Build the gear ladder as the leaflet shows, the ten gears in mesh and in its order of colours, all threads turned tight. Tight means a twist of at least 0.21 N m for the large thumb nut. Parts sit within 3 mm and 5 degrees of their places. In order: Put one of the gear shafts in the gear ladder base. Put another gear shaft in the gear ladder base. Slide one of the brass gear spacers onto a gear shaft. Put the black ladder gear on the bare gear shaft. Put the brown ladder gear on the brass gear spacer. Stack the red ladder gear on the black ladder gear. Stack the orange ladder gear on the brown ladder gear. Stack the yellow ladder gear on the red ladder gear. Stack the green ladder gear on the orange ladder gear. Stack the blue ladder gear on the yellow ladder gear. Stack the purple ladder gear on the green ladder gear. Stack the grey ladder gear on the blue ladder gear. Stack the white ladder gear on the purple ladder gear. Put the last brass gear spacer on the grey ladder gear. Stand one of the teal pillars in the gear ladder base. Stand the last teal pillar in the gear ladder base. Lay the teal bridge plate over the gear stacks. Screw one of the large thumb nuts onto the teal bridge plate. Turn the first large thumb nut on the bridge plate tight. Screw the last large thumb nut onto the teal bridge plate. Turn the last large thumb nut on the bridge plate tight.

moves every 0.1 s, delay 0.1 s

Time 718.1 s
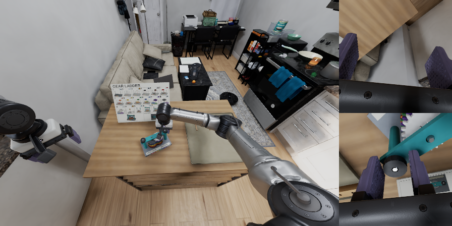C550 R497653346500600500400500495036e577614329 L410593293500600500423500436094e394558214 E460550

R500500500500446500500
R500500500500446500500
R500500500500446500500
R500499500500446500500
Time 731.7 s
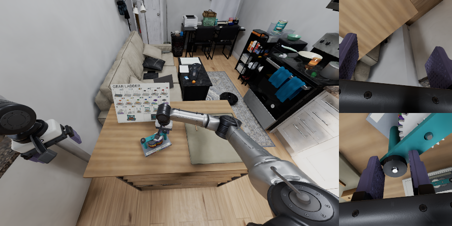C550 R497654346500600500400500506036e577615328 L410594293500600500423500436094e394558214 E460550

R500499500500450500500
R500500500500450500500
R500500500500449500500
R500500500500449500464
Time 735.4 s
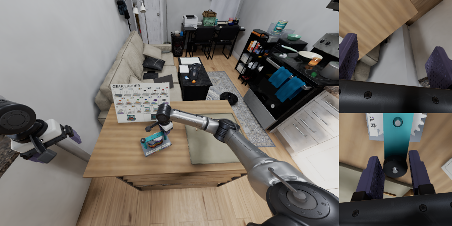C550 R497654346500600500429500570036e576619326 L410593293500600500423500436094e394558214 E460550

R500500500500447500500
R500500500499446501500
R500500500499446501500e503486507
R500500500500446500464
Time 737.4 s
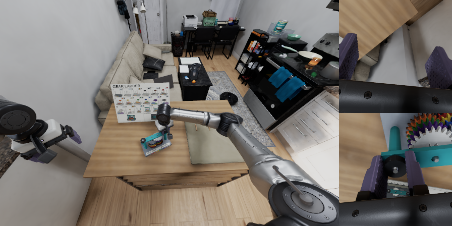C550 R497654346500600500410499456028e577612330 L410594293500600500423500436094e394558214 E460550

R500500500500529500500
R500500500500529500500
R500500500500529500500
R500500500499528500500
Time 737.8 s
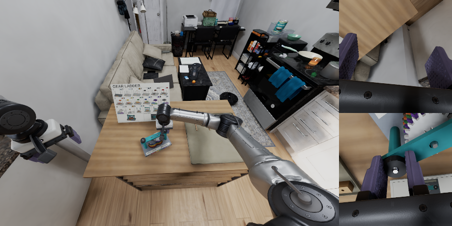C550 R497654346500600500400500498028e577614329 L410593293500600500423500436094e394558214 E460550

R500500500499522500500
R500500500500497500500
hold
hold
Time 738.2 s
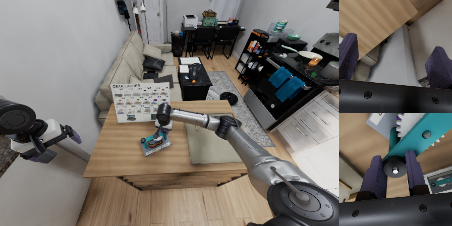C550 R497654346499600499402500519028e577615328 L410593293500600500423500436094e394558214 E460550

hold
hold
R500500500500507500500
R500500500500514500500
R500500500500512500500
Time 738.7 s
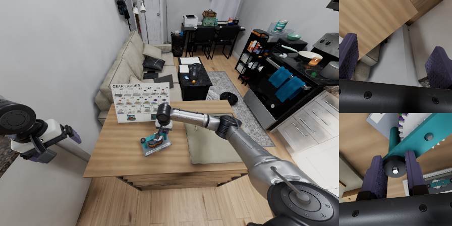C550 R497654346500600500402500519027e577615328 L410593293500600500423500436094e394558214 E460550

hold
hold
R500500500500507500500
R500500500500513500500
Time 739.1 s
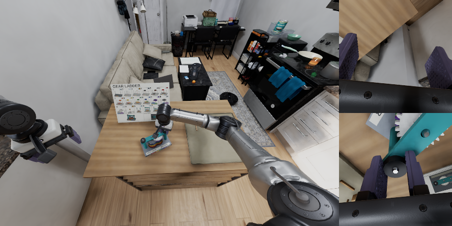C550 R497654346500600500404500528028e577616327 L410593293500600500423500436094e394558214 E460550

R500500500500515500500
R500500500500514500500
R500500500500509500500
R500500500500504500500
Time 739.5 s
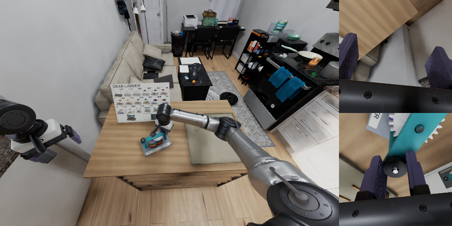C550 R497654346500600500411500545029e576617327 L410593293500600500423500436094e394558214 E460550

hold
hold
R500500500500507500500
R500500500500513500500
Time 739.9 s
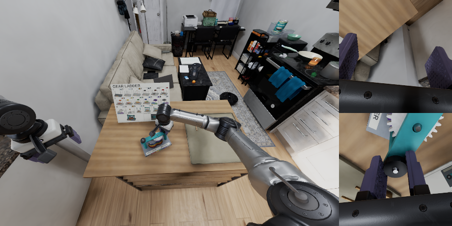C550 R497654346500600500412500547029e576617327 L410593293500600500423500436094e394558214 E460550

R500500500500514500500
R500500500500513500500
R500500500500509500500
hold
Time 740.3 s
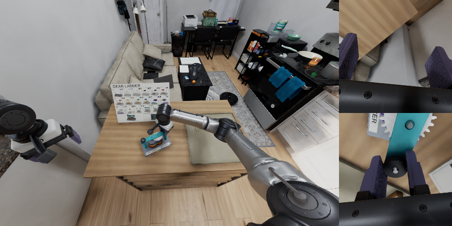C550 R497654346500600500421500561029e576619326 L410593293500600500423500436094e394558214 E460550

hold
R500500500500506500500
R500500500500512500500
R500500500500514500500
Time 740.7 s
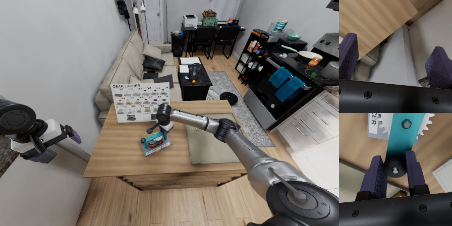C550 R497654346500600500425500566029e576619325 L410593293500600500423500436094e394558214 E460550

R500500500500513500500e500500500
R500500500500508500500
hold
hold
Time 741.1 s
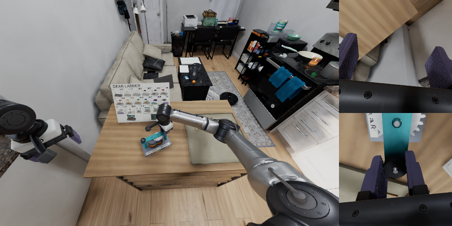C550 R497654346500600500439500579027e576620325 L410593293500600500423500436094e394558214 E460550

R500500500500507500500
R500500500500513500500
R500500500500515500500
R500500500500515500500
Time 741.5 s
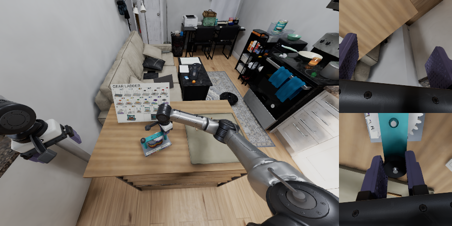C550 R497654346500600500445500584027e575620325 L410593293500600500423500436094e394558214 E460550

R500500500500510500500
hold
R500500501500502500500
hold
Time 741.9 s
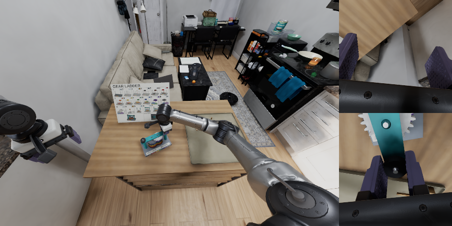C550 R497654346499600500456500590028e575621324 L410593293500600500423500436094e394558214 E460550

R500500501500502500511
hold
hold
hold
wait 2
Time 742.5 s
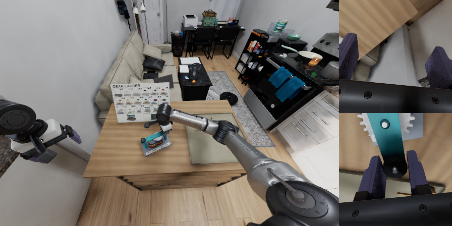C550 R497654346499600500457500590036e575621324 L410593293500600500423500436094e394558214 E460550

R500499499
R500492499
R500484500
R501478502
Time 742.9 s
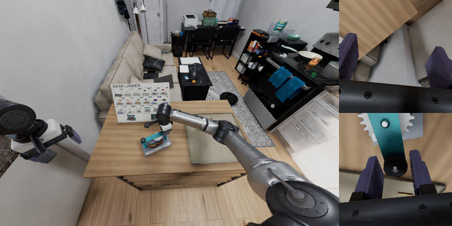C550 R497653346500600500458500591039e575621324 L410593293500600500423500436094e394558214 E460550

R503473503500500500531e501487508
R508467509e508474515
R514463515e515463519
R517465518e516463517
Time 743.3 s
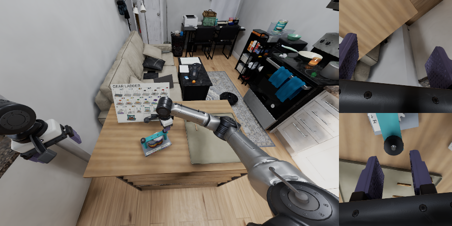C550 R498643347499600500458500591039e576615328 L410593293500600500423500436094e394558214 E460550

R515470516e512468513
R510479511e508480507
R506487507e504490503
R503494503
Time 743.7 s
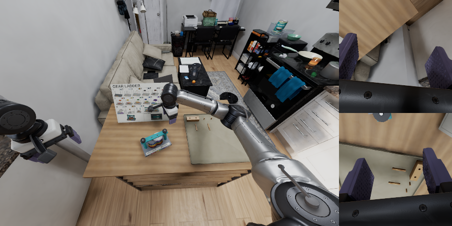C550 R505628355499600500458500591070e582601334 L410593293500600500423500436094e394558214 E460550

hold
hold
hold
hold
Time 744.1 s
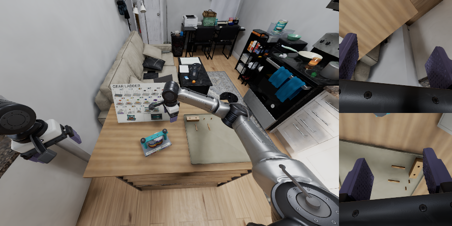C550 R506627355499600500458500591070e582600334 L410594293500600500423500436094e394558214 E460550

hold
hold
hold
hold
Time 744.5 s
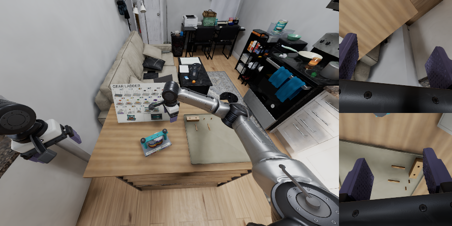C550 R506627355499600500458500591070e582600334 L410594293500600500423500436094e394558214 E460550

hold
hold
hold
hold
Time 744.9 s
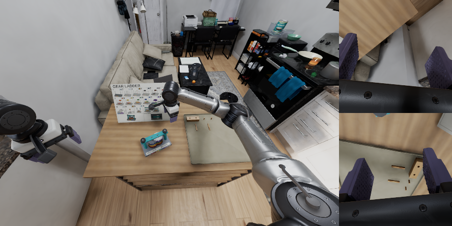C550 R506627355499600500458500591070e582600334 L410594293500600500423500436094e394558214 E460550

done
